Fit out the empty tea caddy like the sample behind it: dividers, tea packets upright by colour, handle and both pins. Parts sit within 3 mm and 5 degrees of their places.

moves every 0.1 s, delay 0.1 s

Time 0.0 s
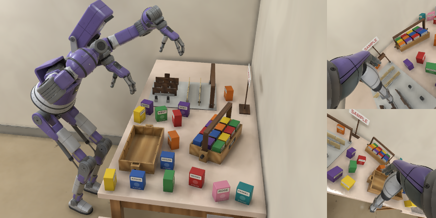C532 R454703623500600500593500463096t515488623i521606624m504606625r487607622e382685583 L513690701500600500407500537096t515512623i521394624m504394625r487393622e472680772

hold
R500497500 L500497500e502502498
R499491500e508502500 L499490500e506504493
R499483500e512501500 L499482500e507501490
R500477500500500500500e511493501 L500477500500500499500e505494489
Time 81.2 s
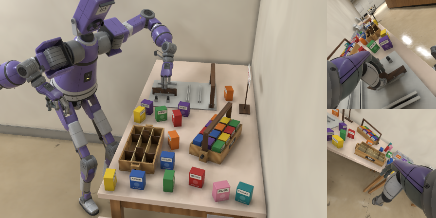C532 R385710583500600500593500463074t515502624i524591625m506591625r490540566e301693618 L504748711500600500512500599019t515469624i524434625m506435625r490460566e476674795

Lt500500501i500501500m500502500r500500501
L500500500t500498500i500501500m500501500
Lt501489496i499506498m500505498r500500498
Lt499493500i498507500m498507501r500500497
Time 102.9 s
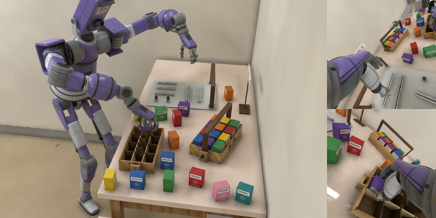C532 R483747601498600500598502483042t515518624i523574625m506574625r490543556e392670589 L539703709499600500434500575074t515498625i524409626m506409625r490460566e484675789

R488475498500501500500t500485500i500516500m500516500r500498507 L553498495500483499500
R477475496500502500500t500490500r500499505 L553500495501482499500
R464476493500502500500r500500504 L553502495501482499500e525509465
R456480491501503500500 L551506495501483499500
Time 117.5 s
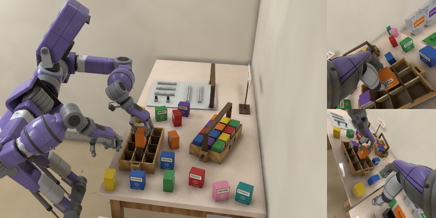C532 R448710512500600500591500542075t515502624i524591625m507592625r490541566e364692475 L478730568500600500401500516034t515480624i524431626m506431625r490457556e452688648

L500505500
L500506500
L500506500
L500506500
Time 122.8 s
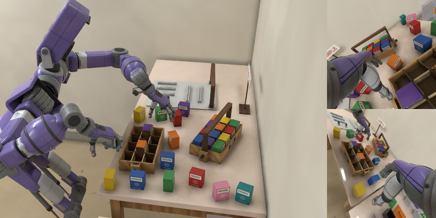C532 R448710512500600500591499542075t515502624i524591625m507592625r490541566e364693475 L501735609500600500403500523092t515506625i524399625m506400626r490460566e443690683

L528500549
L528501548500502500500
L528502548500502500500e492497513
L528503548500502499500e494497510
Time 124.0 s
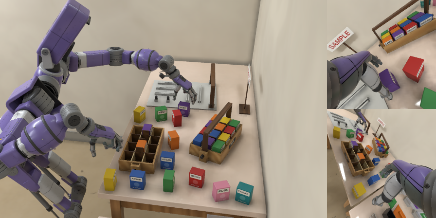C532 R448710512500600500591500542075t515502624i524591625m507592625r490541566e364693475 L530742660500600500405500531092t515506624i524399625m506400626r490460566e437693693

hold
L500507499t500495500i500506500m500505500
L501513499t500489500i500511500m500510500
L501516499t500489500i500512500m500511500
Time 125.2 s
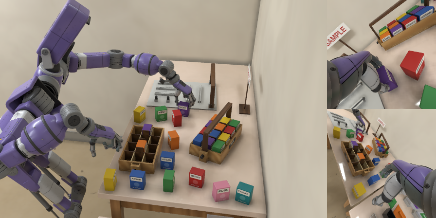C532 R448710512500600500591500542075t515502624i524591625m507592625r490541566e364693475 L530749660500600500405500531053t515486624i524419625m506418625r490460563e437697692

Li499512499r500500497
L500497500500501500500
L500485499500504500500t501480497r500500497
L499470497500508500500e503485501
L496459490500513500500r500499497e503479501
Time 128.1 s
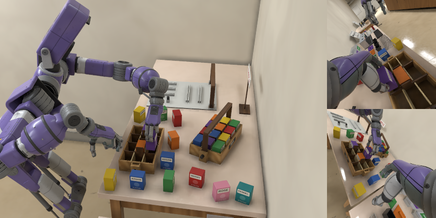C532 R448710512500600500591500542075t515502624i524591625m507592625r490541566e364693475 L489732566500600500516500599052t515487625i523420626m506420625r490457556e452693647

hold
L501501500
L501503500
L500504500500500501500
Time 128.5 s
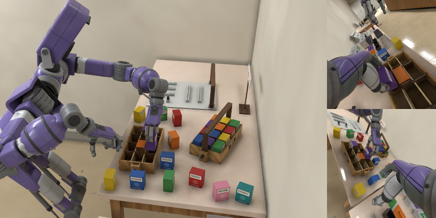C532 R448710512500600500591500542075t515502624i524591625m507592625r490541566e364693475 L489733566500600500516500599052t515487625i523420626m506420625r490457556e452693647

L499504500
L500504499500500501500
L500505500
L500506500
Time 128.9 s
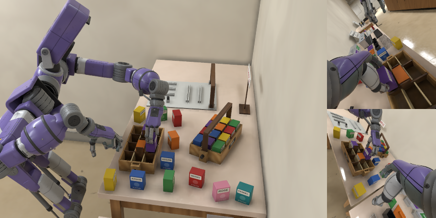C532 R448710512500600500591500542075t515502624i524591625m507592625r490541566e364693475 L489735566499600500516500599052t515487625i523420626m506420625r490457556e451694646

L500506500
L500506500
L500505500
L500505500
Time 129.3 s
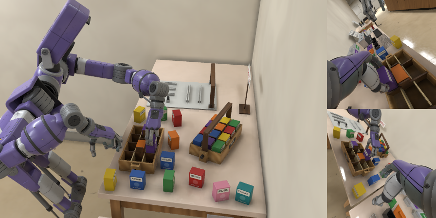C532 R448710512500600500591500542075t515502624i524591625m507592625r490541566e364693475 L489737566498600500516500599052t515487625i523420626m506420625r490457556e451696646

L500505500
L500506500e500500501
L500506500
L500505500
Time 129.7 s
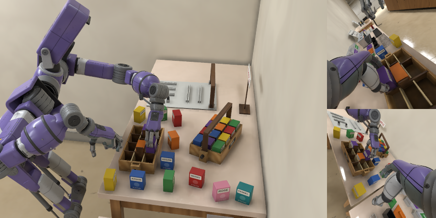C532 R448710512500600500591500542075t515502624i524591625m507592625r490541566e364693475 L489740566498600500516500599052t515487625i523420626m506420625r490457556e451696646

L500505500
L500506500
L500506500
L500506500
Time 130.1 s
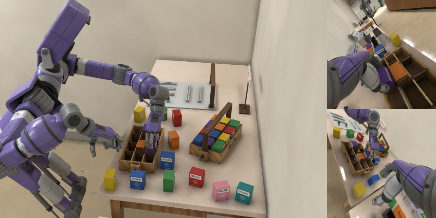C532 R448710512500600500591500542075t515502624i524591625m507592625r490541566e364693475 L489742566499600500516500599052t515487625i523420626m506420625r490457556e451697646

L500505500
L500505500
L500505500
L500506500t500480496i500511498m499510498
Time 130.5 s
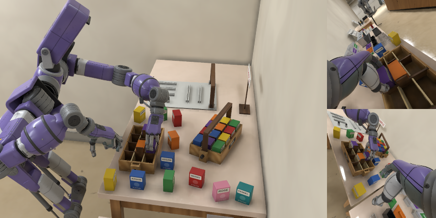C532 R448710512500600500591500542075t515502624i524591625m507592625r490541566e364693475 L489744566498600500516500599052t515487625i523420626m506420625r490457556e451699646

L500506500
L500505500
L500505500
L500505500
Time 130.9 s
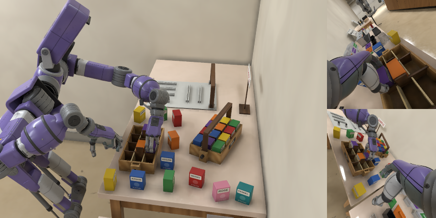C532 R448710512500600500591500542075t515502624i524591625m507592625r490541566e364693475 L489747566499600500516500599052t514487624i524421625m506420625r490457556e450700646

hold
L500500500
hold
hold
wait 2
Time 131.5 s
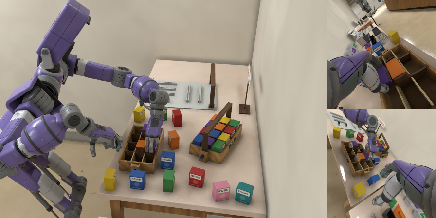C532 R448710512500600500591500542075t515502624i524591625m507592625r490541566e364693475 L489747566499600500516500599052t514487624i524421625m506420625r490457556e450701646

Lt502479497
Lt501486499i500506500m500506500
Lt500497500i500501500m500501500
L501501500t500501500i500499500m500499500
Lt500501500i500499500m500499500
R503501503 L500500500t500501500i500498500m500498500
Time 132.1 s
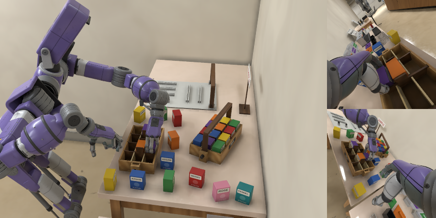C532 R448710512500600500591500542075t515502624i524591625m507592625r490541566e364693475 L489747566499600500516500599056t514489624i524419625m506419625r490457556e450701646

R512504514 Lt500502500i500498500m500498500
R522508526500501500500 L500496500t500506500i500493500m500493500r500501502
R530510534500502500500 L500487500t500509500i500491500m500491500r500501505
R534512539500502500500 L499479503500498500500t500507500i499492500m500493500r500503506
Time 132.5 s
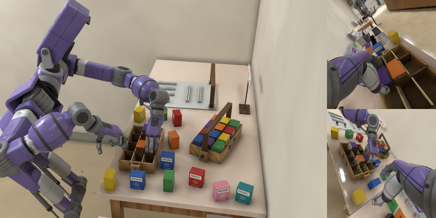C532 R455713519500600500591500541075t515502624i524591625m507592625r490541566e370689474 L489746566499600500516500599064t514493624i524415625m506414625r490458557e450700646

R535513541500502500500 L495477513500495500500t501503500r500502506
R535512541500502499500 L491479525500491500500r500501505
R536512542500502499500 L487481537500488500500
R536513542500502499500e555479516 L484483545500486500500e490493558
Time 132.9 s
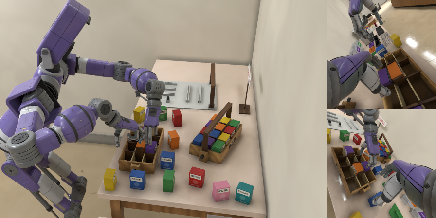C532 R472719539499600500592501539075t515502624i524591625m507592625r490541566e397677476 L485736576499600500504500600074t515498624i523409625m506409625r490460565e450697661

R535513541500502499500e553481521 L483486548500485501500r500500501e485492559
R535512540500502499500 L482487548500485501500
R536513541501502499500 L481488548500485501500
R536513542501502499500 L482488549500485500500
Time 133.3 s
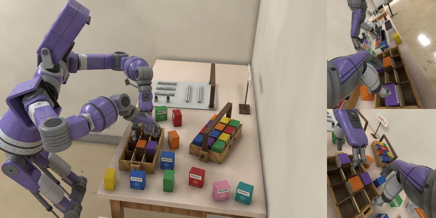C532 R485724555499600500593501536075t515502624i524591625m507592625r490541566e415671483 L479730594500600500484500599074t515498624i523409625m506409625r490460566e445694680

R536514541500503499500 L483489549500485500500
R536515541e543498540 L482489549500485501500e466490545
R535515540500502499500e538499542 L482490548500486501500
R535516540500502499500 L482490549501486501500
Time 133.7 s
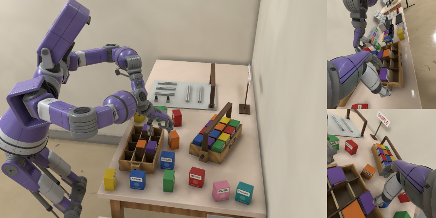C532 R500730572499600500594501534075t515502624i524591625m507592625r490541566e434670499 L471726615500600499462501593074t515498624i523409625m506409625r490460566e431691700

R534520539500502499500 L482490550501485501500
R531521534500502499500 L482490549500485501500
R521521522 L482491548500486500500
R511518512 L482490548500485500500
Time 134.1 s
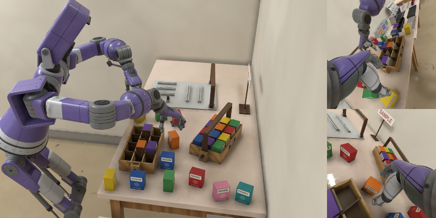C532 R513738588499600500595501531075t515502624i524591625m507592625r490541566e448673517 L463721636500600499442500582074t515498624i523409625m506409625r490460566e412688716

R504510503501501499500 L482490548501485501500
R501503500 L482490549501485501500
L482491550500485500500
L482491549500486500500
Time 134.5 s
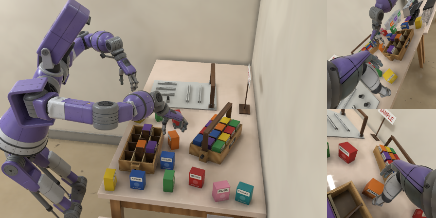C532 R514742590500600500595500531075t515502624i524591625m507592625r490541566e450677521 L454717660500600499424500565074t515498624i523409625m506409625r490460566e382681726

L482490549501485501500
L482490549501485501500e449491497
L483491548500486500500e452495494
L484492544500486500500
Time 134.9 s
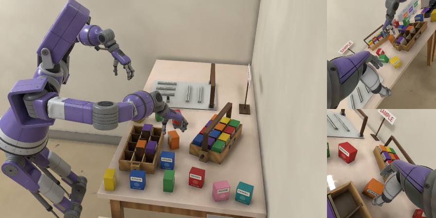C532 R514742589500600501595500530075t515502624i524591625m507592625r490541566e450677521 L447713678500600500413500549074t515498624i523409625m506409625r490460566e364677725

L486493537500488500500
L491496525501492501500
L496498512
hold
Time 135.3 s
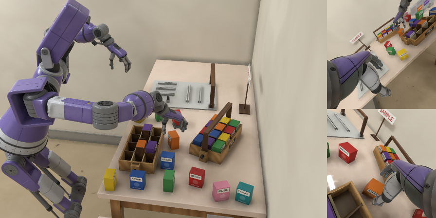C532 R514742590500600500595500530075t515502624i524591625m507592625r490541566e450677521 L442710692500600500406500535074t515498624i523409625m506409625r490460566e350676722

L500500501500500500500
hold
hold
R500506500t500505500i500496500m500496500
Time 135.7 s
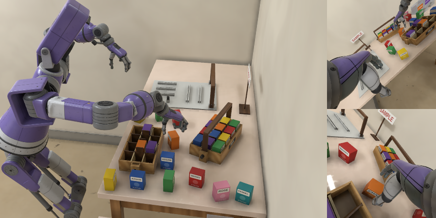C532 R514742589500600500595500530075t515502624i524591625m507592625r490541566e450677521 L442710693500600500406500535074t515498624i523409625m506409625r490460566e350676722

R500513500t500510500i500490500m500491500
R500516500t500513500i500488500m500488500
R500514500t500512500i500488500m500488500
R500509500t500511500i500488500m500488500
